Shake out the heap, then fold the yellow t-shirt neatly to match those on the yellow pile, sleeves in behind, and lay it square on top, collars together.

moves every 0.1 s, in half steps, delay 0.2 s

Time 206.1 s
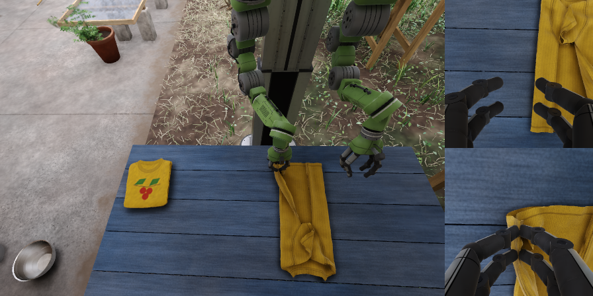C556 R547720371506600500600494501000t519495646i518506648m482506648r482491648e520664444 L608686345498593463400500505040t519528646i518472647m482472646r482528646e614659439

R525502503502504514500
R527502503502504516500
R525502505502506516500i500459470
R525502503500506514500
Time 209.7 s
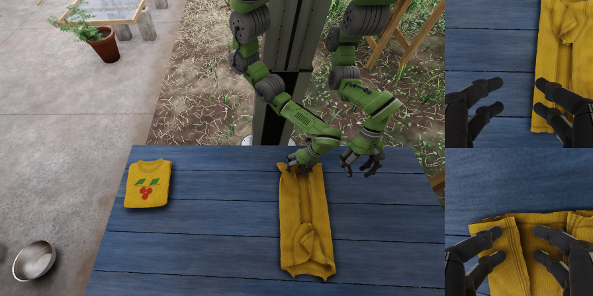C556 R568729372473596503596527489042t518470646i518529646m482529646r482472646e537661430 L609686345498593463400500505040t519528646i518472647m482472646r482528646e614659439

R504498502500500496500
R502498502
hold
hold
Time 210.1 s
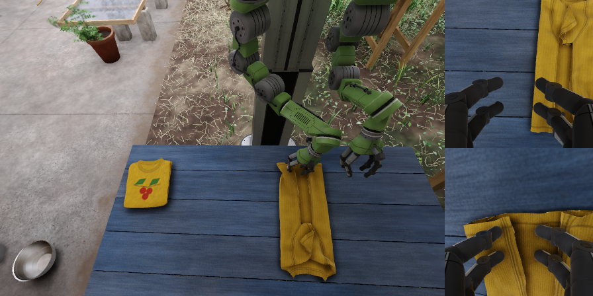C556 R569729372476597503596525489040t518472646i518528646m482528646r482472646e536661430 L609686345498593463400500505040t519528646i518472647m482472646r482528646e614659439

hold
R502496502500500498500
R506494501500500496500
R512490501499500492500
R514488500499500490500
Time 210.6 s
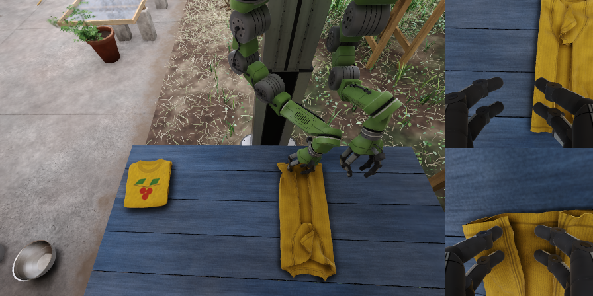C556 R570728372477597503597523489040t518472646i518528646m482528646r482472646e536661430 L609686345498593463400500505040t519528646i518472647m482472646r482528646e614659439

R516484500499500490500
R514480500497500488500
R506474503495500489500
R501472506495500490500
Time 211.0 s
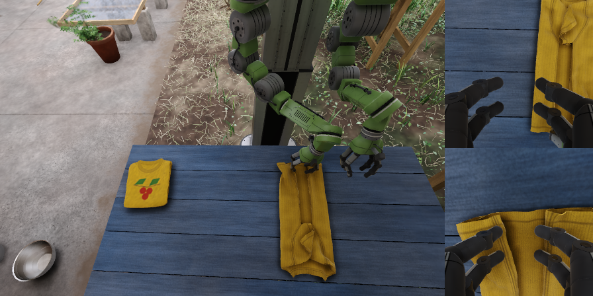C556 R574725371485599501598515488040t518472646i518528646m482528646r482472646e535660431 L609686345498593463400500505040t519528646i518472647m482472646r482528646e614659439

R497470506495500492500
R497470506495500492500
R497470506495500490500e485502514
R497470506495500490500e487502513
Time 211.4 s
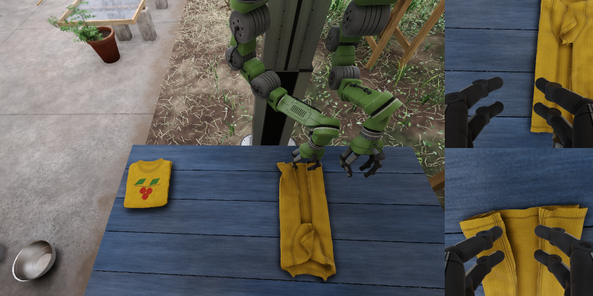C556 R574719372492600497599508488040t518472646i518528646m482528646r482472646e532660435 L609686345498593463400500505040t519528646i518472647m482472646r482528646e614659439

R498472504497500492500e489498511 L500498502
R498476504497500494500e493496509
R498484504498500496500
R498488504498500496500
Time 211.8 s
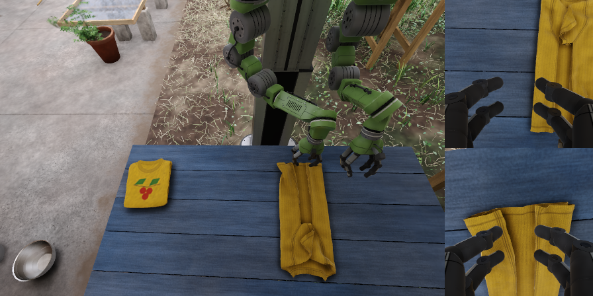C556 R574713373498600494599501488040t518472646i518528646m482528646r482472646e529660438 L609686345498593463400500505040t519528646i518472647m482472646r482528646e614659439

hold
R498498502
hold
hold
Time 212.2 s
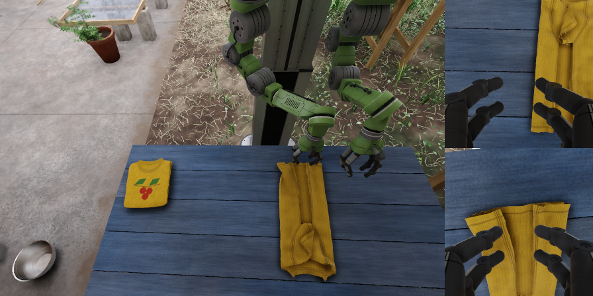C556 R574711373499600493599500488040t518472646i518528646m482528646r482472646e529660439 L609686345498593463400500505040t519528646i518472647m482472646r482528646e614659439

R500502500t500496500i500503500m500503500r500497500
R500504498t500491500i500509500m500509500r500491500
R500508496t500486500i500514500m500514500r500486500
R500510496502500500500t500483500i500518500m500518500r500482500
R499512494t500482500i500519500m500519500r500481500
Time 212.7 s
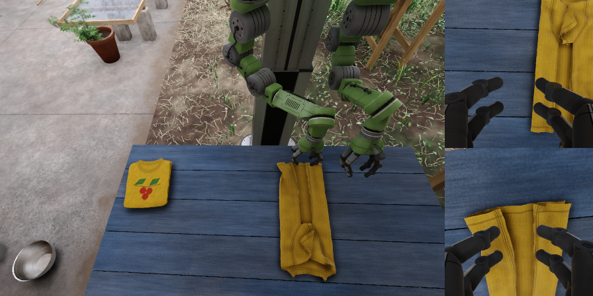C556 R574713372499600493599500488054t518464647i518535646m482535646r482465646e529660438 L609686345498593463400500505040t519528646i518472647m482472646r482528646e614659439

R499516492502500500500t500483500i500518500m500518500r500482500
R499518492502500500500
R499514492502500500500
R499516492502500500500
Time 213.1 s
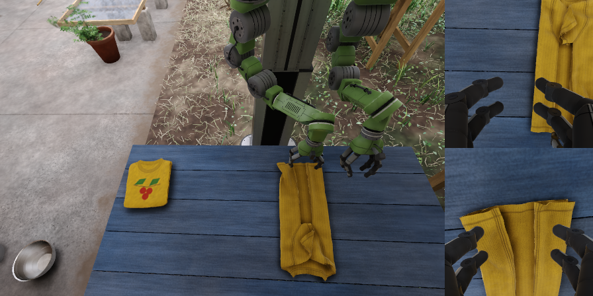C556 R574716370499600495599500488095t518444647i518555647m482556647r482444647e530661436 L609686345498593463400500505040t519528646i518472647m482472646r482528646e614659439

R499516492502500500500
R499516494502500500500
R501514492502500498500
R499516492
